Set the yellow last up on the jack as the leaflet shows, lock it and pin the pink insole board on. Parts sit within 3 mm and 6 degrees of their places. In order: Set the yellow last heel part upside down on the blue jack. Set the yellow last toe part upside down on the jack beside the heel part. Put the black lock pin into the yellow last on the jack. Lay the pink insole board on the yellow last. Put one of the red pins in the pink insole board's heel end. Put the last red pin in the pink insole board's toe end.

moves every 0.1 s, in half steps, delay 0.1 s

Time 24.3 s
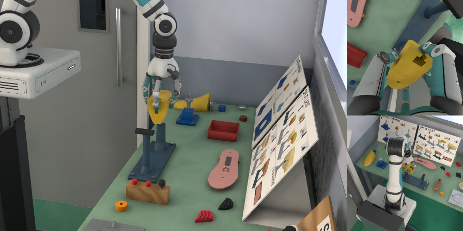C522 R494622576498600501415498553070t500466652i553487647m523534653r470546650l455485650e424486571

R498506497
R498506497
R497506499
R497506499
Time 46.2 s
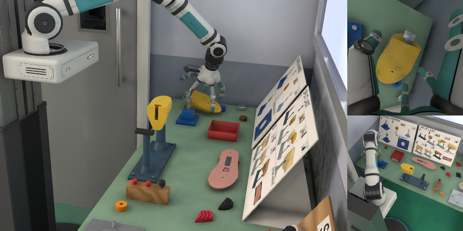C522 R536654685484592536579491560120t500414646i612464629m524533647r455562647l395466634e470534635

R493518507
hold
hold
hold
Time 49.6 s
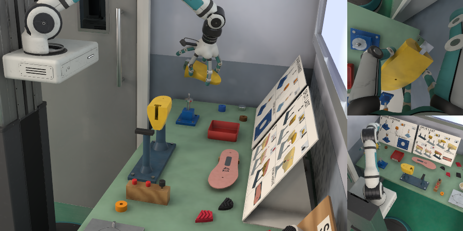C522 R531620674484592536579490560090t500454649i612464629m528538656r469558648l420476647e457508627

R469416414497510499500
R467420411494514499500
R465426405493520497500
R464432403493524497500
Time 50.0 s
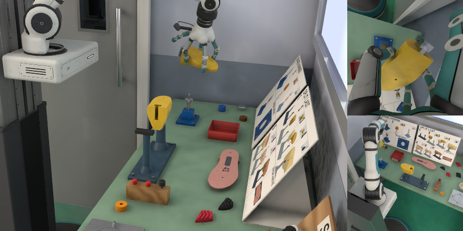C522 R524600654489593535584490553090t500454649i612464629m528538656r469558648l420476647e440491615

R462438400493528497500
R462444397492530496500
R463448394491530497500
R463454394489532498500
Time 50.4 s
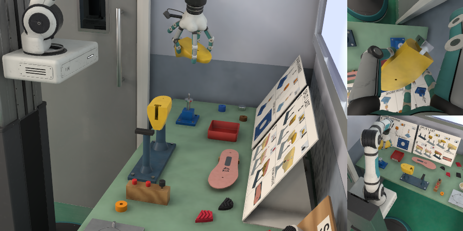C522 R518589635498594533592489537090t500454649i612464629m528538656r469558648l421476647e428484609

R462460393489534498500
R461464391489536498500
R458470388487536499500
R460476386487536499500
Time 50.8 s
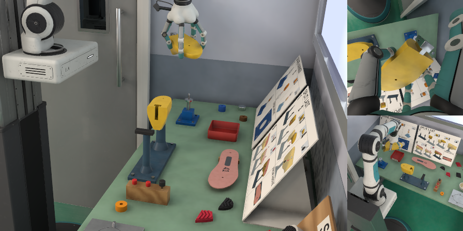C522 R510581612507597525598489514090t500454649i612464629m528538656r469559648l421476647e413478605

R462484385487538499500
R462492385488538501500
R460502386487536502500
R461512388488534504500
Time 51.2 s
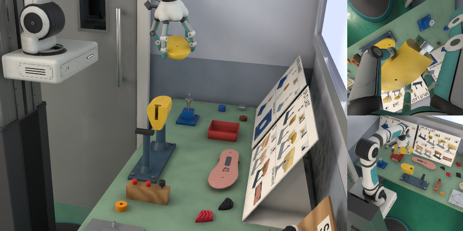C522 R502578588513598514599489488090t500455649i612464629m528538656r469559648l421476647e403477604

R462526390490534502500
R466540392490532502500
R469558402488530504500t500509496
R472574415491530504500t500513494l509505502
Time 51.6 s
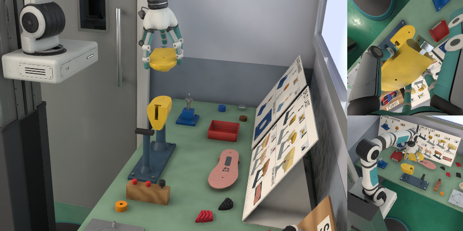C522 R493585562513599503592489462090t500455649i612464629m529538656r469559648l421476647e405477600

R479590434491526504500t500515494l508505502
R484600453492522503500t500522492m493488498r502480500l508507502
R491590472494518502500t500529490
R495570486496512501500l508506502
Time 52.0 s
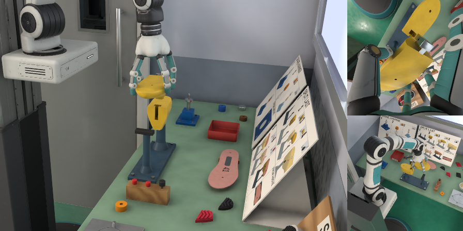C522 R489602550510599496585489448089t500453648i612464629m529536656r470557648l422475647e413479595

R497538495497506502500
R497510499498502501500
hold
hold
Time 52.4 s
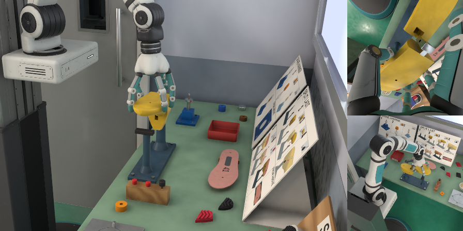C522 R489612548508599494582489444090t500456647i612464629m528539656r469559648l422476647e418481591

hold
hold
hold
R500498500
hold
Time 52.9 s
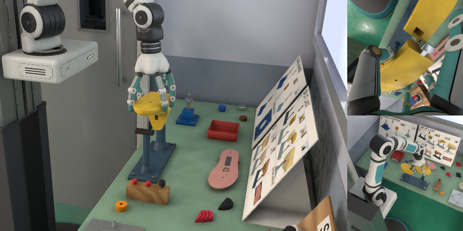C522 R489612548508599493582489444090t500456647i612464629m528539656r469559648l422476647e418482591

hold
hold
R489498505
R481500511498502501500
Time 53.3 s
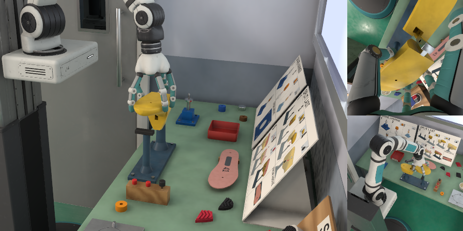C522 R489612548509599493582489444090t500456647i612464629m528539656r469559648l422476647e419482591

R483500514
R490500514498500501500
R494500509
R497498502
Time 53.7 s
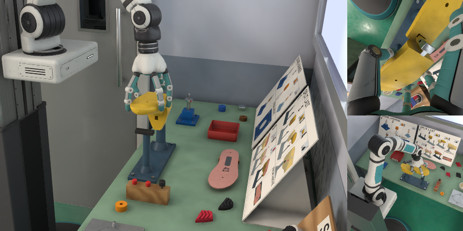C522 R486613551508599492582489444090t500456647i612464629m528539656r468559648l422476647e417481593

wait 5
R496496501
hold
hold
hold
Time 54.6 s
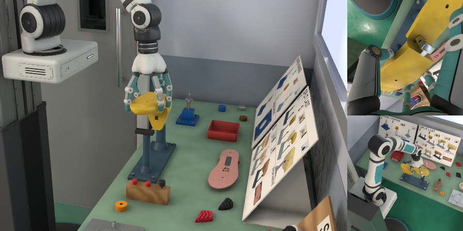C522 R486613551508599492582489444090t500456647i612464629m528539656r468559648l422476647e417481593

hold
R497500499499500498500
R497504499498498497500
R497506499
R497506499
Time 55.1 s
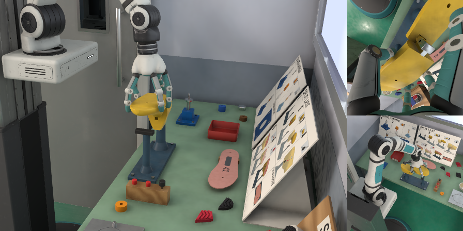C522 R486614551509599491582488444090t500456647i612464629m528539656r468559648l422476647e417481593

R497506499
R497508499
R497508499
R497506499
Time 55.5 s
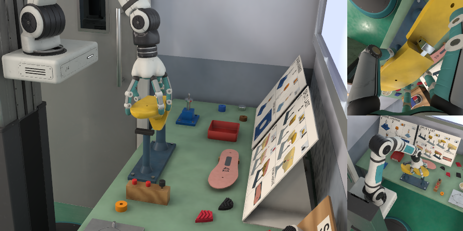C522 R486617551509599491582488444090t500456647i612464629m528539656r469559648l422476647e419482592

R497506499
R497508499
R497508499
R497506499
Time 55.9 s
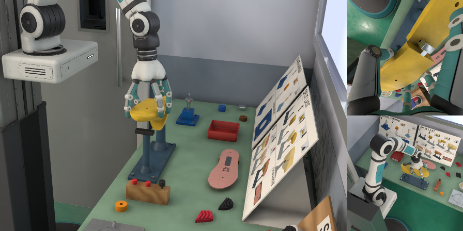C522 R486619551509599491582488444090t500456647i612464629m528539656r469559648l422476647e420482591

R497506499
R497506499
hold
R497498499
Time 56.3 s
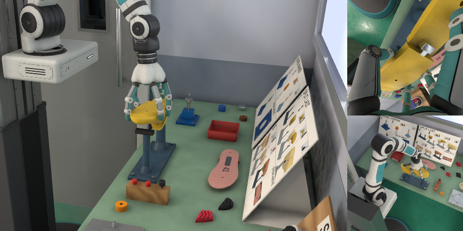C522 R486621551509599491582488444090t500456647i612464629m528539656r469559648l422476647e422483590

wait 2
Rt500510499r494508499l495498499
Rt500515498r492510498
Rt500520497r491512497l495498499
Rt500522495r493509498l495499499
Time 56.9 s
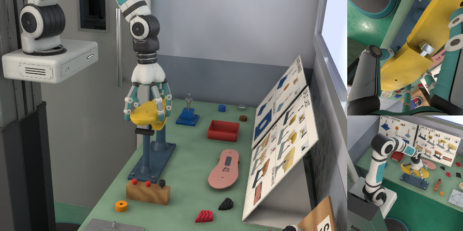C522 R486621551509599491582488444096t500457648i612464629m529540656r463566647l419474647e422483590

Rt500524493r498503501
Rt500523490r502498502l496499499
hold
hold
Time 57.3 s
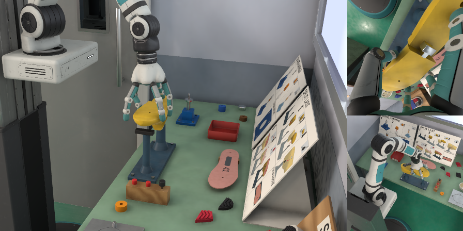C522 R486621551509599491582488444101t500463648i612464629m532544656r459573646l415473646e422483590

R499496498t500496499r504490502l496499499
Rt500494498r506486503
Rt500494498r506483503
Rt500503497r502495501
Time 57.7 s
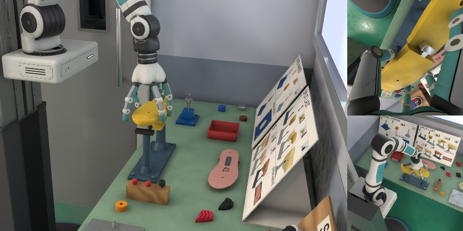C522 R486621551509599491582488444095t500453647i612464629m528538656r464563649l410472645e422483590

Rt500514497r499504499
R497498499502500499500t500522496r497509499
R497500499504500499500
R499502498509500499500m494485498
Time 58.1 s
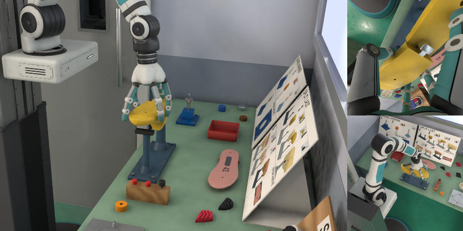C522 R486621551509599492582488444095t500457646i612464629m529540656r464565648l410472644e422483590

R499506498510498498500t500513497m491480497r499502499
R498508497512498499500m490480497r498502499
R498506497512500499500r499501499
R499506498513500498500
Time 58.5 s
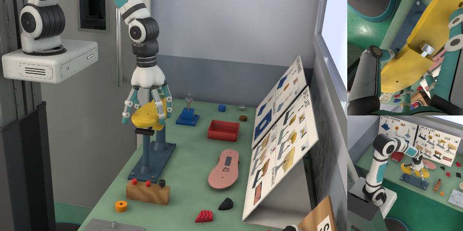C522 R486623551510600500582492444097t500458647i612464629m529541656r462568648l410472644e423484587

R499506498512500496500r500499500
R498506497510500498500
R499506498509498499500
R501506497509498499500
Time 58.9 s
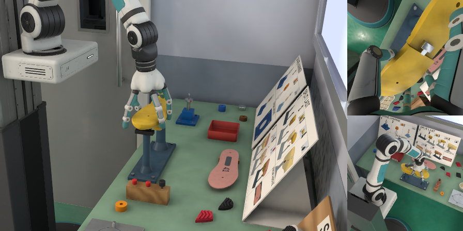C522 R487624551511599507582495443097t500458647i612464629m529540656r462568647l410472644e425485585

R499504498
hold
hold
hold
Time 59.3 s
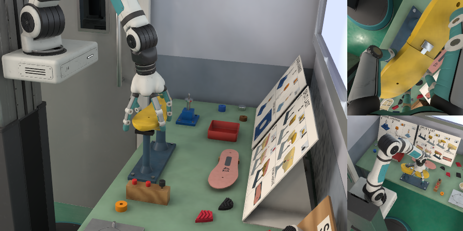C522 R487626551512599511583496444097t500458647i612464629m530540656r462568647l410472644e426486583

hold
R497498499500502500500
R496498501497504499500
R492500503496504498500
R492500503496504498500
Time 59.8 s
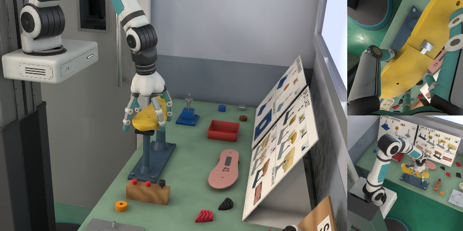C522 R487626551512599510582496443097t500458647i612464629m530540656r462568647l410472644e426486583

R494498502498504497500
R496498501499502498500
hold
hold
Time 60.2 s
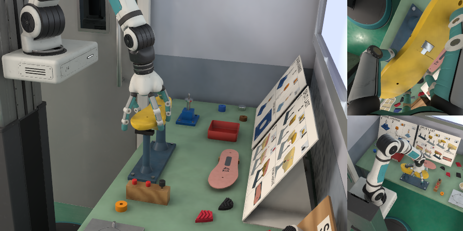C522 R486626551514599507581493441097t500458647i612464629m530540656r462568647l410472644e424485584

Rt500493500m506508500r490499500l493496496
Rt500474501m508510500l491496495
Rt500474500m510515499r491500500
R497500499t500477499m510515497r495502499
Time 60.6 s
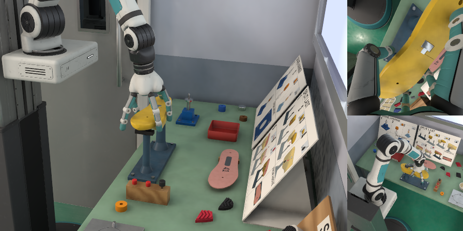C522 R486626551513599507581493441121t500438648i612464629m536549656r453567648l402468640e425485584

Rt500489500m510515496r496503499
Rt500495501m508512496r497504499
Rt500498502m507510496
Rt500497501m506508496r498503499
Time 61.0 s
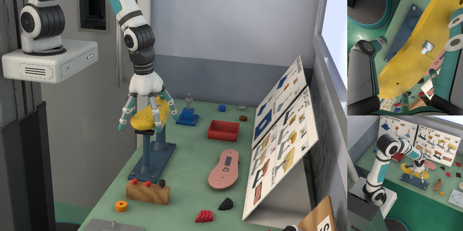C522 R486626551513599508581493441144t500427648i612464629m546564652r449571647l401468640e425486584

Rt500495501m506508496r498503500
Rt500494500m505507496
Rt500493499r499501500
Rt500491499
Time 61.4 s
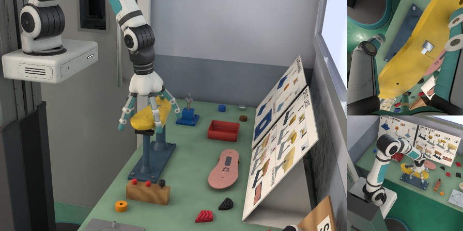C522 R486626551513599508581493441156t500421649i612464629m552571648r446574646l401468640e425486584

R497496499t500491498
R496476498t500492498
R495456496t500496499
R494446495
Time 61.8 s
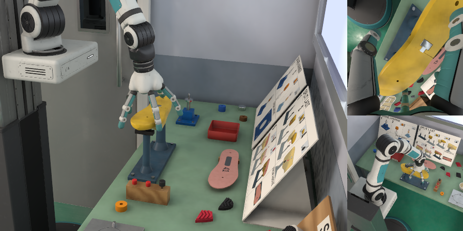C522 R486623551514599507581493441158t500411647i612464629m553573647r447574646l401468640e423485585

R497448495
R498468497
R499488498
hold
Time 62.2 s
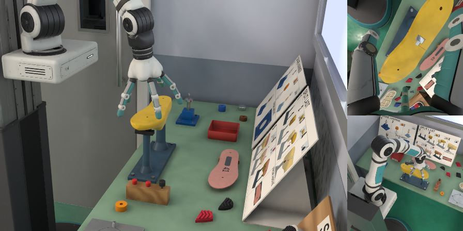C522 R485615550514599507581493441158t500410647i612464629m553573647r447574646l401468640e418482588

hold
R502484479498494501500t500502500i476507516m499498500r502498501l515505507
R509472453498484501500t500505500i469510518m497496500r504495501l518506507
R518482417498470504500t500508500i469510515m495493500r505492500l519506506
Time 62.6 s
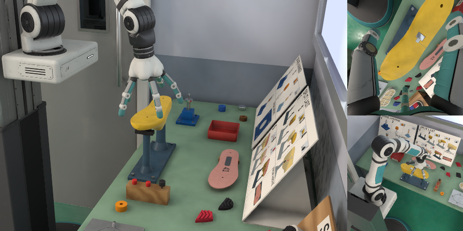C522 R486612547513599507583493444158t500411647i603467637m552572647r447573647l407470643e418482588

R524502391495456506500t500510500i478507506m494492500r506491500l515505502
R529524380493448507500t500510499i485505501m494491499r506492499l512504500
R528540383492442506500t500508500i488504500m494491500r506492500l511503500
R525558392491440504500t500505500i490503500m494491500r506491500l510503500
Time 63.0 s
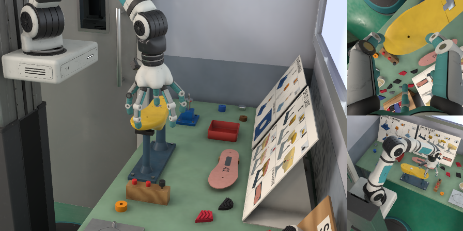C522 R491615524506600507597496475137t500423647i573476647m545562647r455562647l427477647e426489577

R520572403491442504500t500504500i490503500m493491500r507491500l510503500
R517590420490446502500t500505500i489503500m493491500r507491500l511504500
R510618437487450502500t500507500i480502503m493491500r507491500l511504500
R501630460483462500500t500508500i467498510m493491500r507491500l511504500
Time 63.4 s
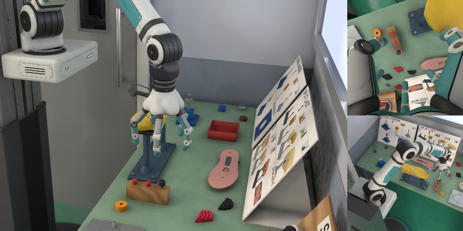C522 R498627504500599510598498520113t500431647i609486632m536550647r464550647l441481647e440509558

R501504494500500500500i459494515m497495500r503495500l505502500
R490476517505506504500t500496500i460500511m507509500r493509500l489496500
Ri491499501
Ri498498501m507510500
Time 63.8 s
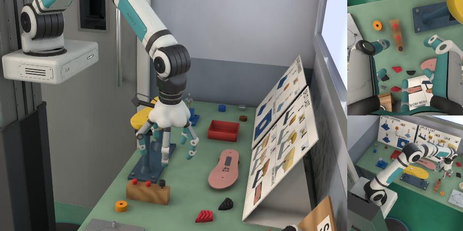C522 R500629500500599515598497521111t500433647i567480647m536550647r464550647l441481647e441513555

Ri501498500
R499498503t500502500i500499500m500501500r500501500l499500500
R497504502494498499500t500507500i496501500m497497500r502497500l504501500
R492512503493496500500t500510500i493502500m495494500r504494500l508502500
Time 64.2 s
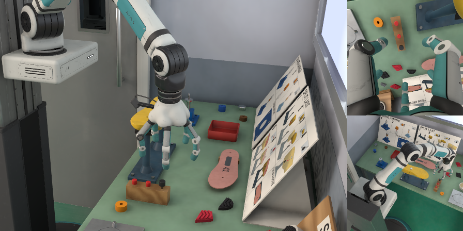C522 R500629501501600509597496523121t500432647i566479647m540556647r459556647l434479647e440511557

R491518504490494500500t500512500i490503500m494491500r506491500l510503500
R489522505490494500500t500508500i489504500m493491500r507491500l511504500
R491522504490494500500i489504500m493490500r507491500l511504500
R491520504491494501500t500503500i489504500m493490500r507491500l511504500
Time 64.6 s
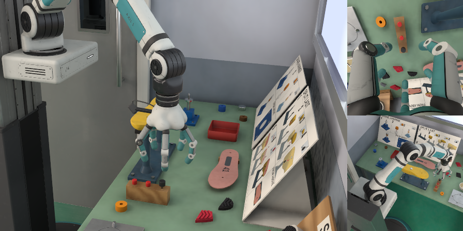C522 R499633501501600504596498527099t500443647i555482647m534547647r466547647l445482647e440510557

R491520504493494500500t500504500i489503500m493490500r507490500l511504500
R492520503494496499500t500507500i489504500m493490500r507490500l511504500
R494520502496498501500t500509500i489504500m493490500r507490500l512504500
R498520501t500510500i489504500m493490500r507490500l512504500
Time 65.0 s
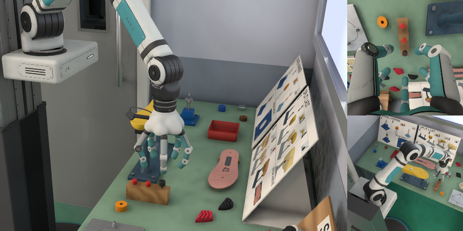C522 R497638501501600499595499530077t500448647i543486647m526535647r474536647l457486647e441510558

R498520501t500511500i488504500m493490500r507490500l512503500
R498518501t500511500i488504500m493490500r507490500l512503500
R497516499t500511500i488504500m494491500r507490500l511503500
R498516501t500511500i494502500m496495500r504495500l506502500
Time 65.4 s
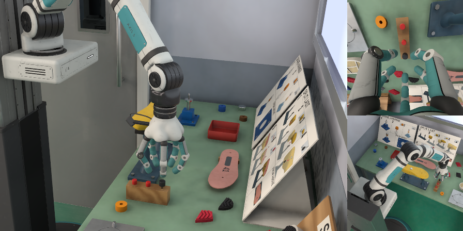C522 R497642501500600498595500530050t500462647i530491647m518524647r482525647l471490647e442512557

R498512501t500511499i495501499m497496499r503496499l505502499
Rt500504498i493502497m496494497r504494497l506502497
Rt500512494i481506490m489484490r512484490l519506490
Rt500502500i499500500m500500501r500499500l500500501
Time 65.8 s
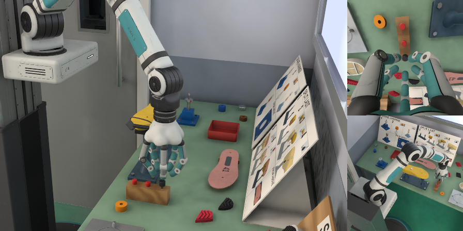C522 R497645501501600498595500530027t500474645i519494644m511515644r488516644l481494644e443514556

R498498501t500501502m503504503l496499503
Rt500498503i509497505r494508505
Rt500505498i494502497m496495496r504495497l507502496
R501498504t500501500i502500501m501502500r499502501l498500500
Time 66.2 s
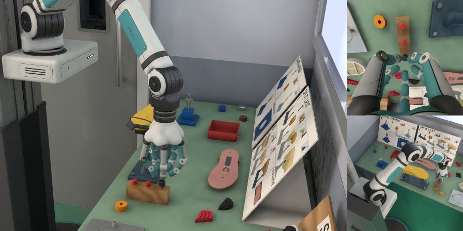C522 R497645501501600498595500530030t500475646i521493646m513518647r486518646l479493646e443514556

hold
hold
Ri503499501
hold
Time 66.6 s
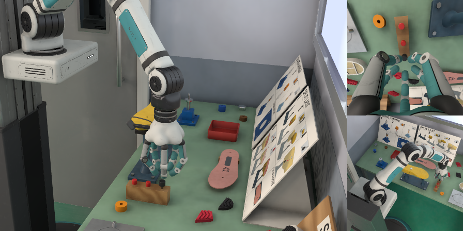C522 R498645502501600498595500530031t500476646i522493647m514519646r486519647l478493646e443514556

R498502501500498500500
R497516499
R496530501502498499500
R494536502
R496532501503500501500
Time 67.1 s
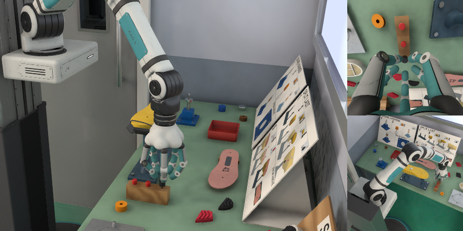C522 R497648502501600499595500532032t500476646i523493647m514519646r486519647l477493646e444516555

R496520501
hold
hold
hold
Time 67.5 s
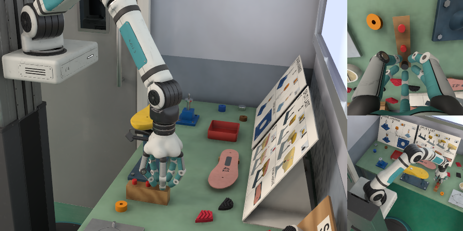C522 R497653501500600500595500532032t500476646i523493647m514519646r486519647l477493646e445519553

Rt500501500i498500500m499499500r501498500l501500500
Rt500504500i495501500m497497500r503496500l504501500
hold
Rt500504500i495502500m497496500r503496500l504501500
Rt500504500i495502500m498496500r503496500l504501500
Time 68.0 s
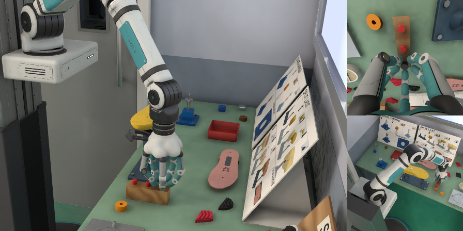C522 R497653502500600500595500532026t500479646i520493647m512517646r488517647l480494646e445519553

Rt500504500i495502500m498496500r503496500l504501500
Rt500504500i494502500m497496500r503496500l504501500
Rt500504500i494502499m497496500r504495499l505501500
Rt500499500i499500499m497496500r501499499l505501500
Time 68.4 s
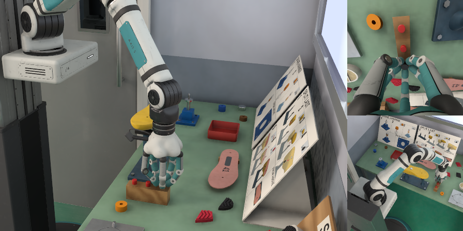C522 R497653502500600500595500532016t500484647i514495648m509513647r491513647l484495647e445519553

Rt500501499i497501498m499499499r502498498l501500499
Rt500512493i482506489m490487490r511485489l516505490
Rt500522486i469510477m483476478r519475478l528510478
Rt500527481i462512467m479471469r523469469l535512469
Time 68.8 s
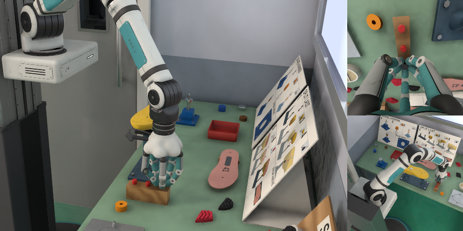C522 R497653502500600500595500532013t500484646i514496647m508511646r491512647l485495647e445519553

R498492501i464511468m479471471
R498476501m480472471
R498458501t500525482i464511469l534511471
R498442501
